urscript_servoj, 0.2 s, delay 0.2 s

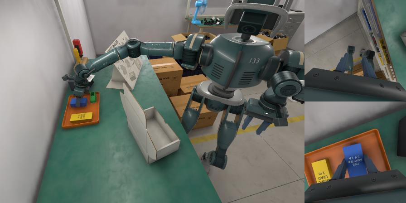R joints 86 75 -103 48 -89 59 -149, 437 -737 33, 20 -27 -94, -82 -57 -1, 49. L joints 100 41 -83 124 -76 97 -96, 342 123 184, -1 0 -100, 0 -100 0, 40. Torso joints 333. Base. Camera 846 -71 632, -68 -32 -66, -45 89 3
servoj([1.4955, 1.3168, -1.8005, 0.8454, -1.5541, 1.0234, -2.6007]) # right
rq_move(142) # right
servoj([1.7435, 0.7133, -1.4541, 2.1590, -1.3232, 1.6914, -1.6702]) # left
rq_move(162) # left
set_torso([0.333])
set_base([0.000, 0.000, 0.0000])

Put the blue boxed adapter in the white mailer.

servoj([1.6925, 1.4590, -1.7198, 1.1250, -1.7508, 1.2657, -2.4773]) # right
rq_move(148) # right
set_base([0.000, 0.000, 0.0002])
